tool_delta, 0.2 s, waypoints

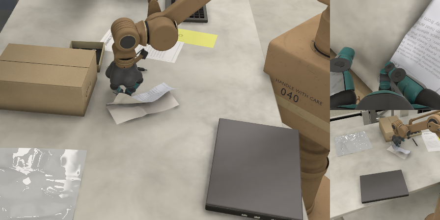R -91 878 1174, -4 99 9, 44 10 -89, 44, tips 0 -77 120, 9 5 119, -9 5 119. Camera 910, 3 62 78, 100 -4 0

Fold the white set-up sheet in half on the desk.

R484503489500500500498t500500500i501500500m498501501
